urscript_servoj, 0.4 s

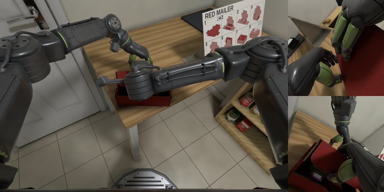R joints 88 14 -100 114 31 -95 104, 476 22 910, 30 -1 -96, 96 -2 30, 68, tips 16 12 126, 21 95 125, 4 95 125, -13 93 121, -28 93 107. L joints 88 15 -101 52 130 -61 -59, 576 18 871, -7 0 -100, -7 100 0, 36, tips 15 -21 124, 21 -72 125, 4 -73 125, -13 -73 122, -27 -75 110. Torso joints 368. Base. Head 0 54. Camera 96 0 1327, 58 0 -81, 0 -100 0
servoj([1.5336, 0.2434, -1.7401, 1.9971, 0.5431, -1.6612, 1.8191]) # right
rq_move(73) # right
set_thumb([0.016, 0.012, 0.126]) # right
set_index([0.021, 0.095, 0.125]) # right
set_middle([0.004, 0.095, 0.125]) # right
set_ring([-0.013, 0.093, 0.121]) # right
set_little([-0.028, 0.093, 0.107]) # right
servoj([1.5428, 0.2561, -1.7600, 0.9044, 2.2659, -1.0671, -1.0345]) # left
rq_move(158) # left
set_thumb([0.015, -0.021, 0.124]) # left
set_index([0.021, -0.072, 0.125]) # left
set_middle([0.004, -0.073, 0.125]) # left
set_ring([-0.013, -0.073, 0.122]) # left
set_little([-0.027, -0.075, 0.110]) # left
set_torso([0.368])
set_base([0.000, 0.000, 0.0000])
set_head([-0.0003, 0.9442])

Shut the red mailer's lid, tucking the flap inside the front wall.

servoj([1.5236, 0.2474, -1.7349, 1.9859, 0.5747, -1.6447, 1.8083]) # right
rq_move(110) # right
set_thumb([0.016, 0.021, 0.125]) # right
set_index([0.021, 0.081, 0.127]) # right
set_middle([0.004, 0.090, 0.125]) # right
set_ring([-0.013, 0.090, 0.122]) # right
servoj([1.5461, 0.2693, -1.6975, 0.8493, 2.3089, -1.1442, -1.0735]) # left
rq_move(152) # left
set_thumb([0.016, -0.021, 0.124]) # left
set_index([0.021, -0.074, 0.125]) # left
set_middle([0.004, -0.074, 0.125]) # left
set_ring([-0.013, -0.074, 0.122]) # left
set_little([-0.027, -0.076, 0.110]) # left
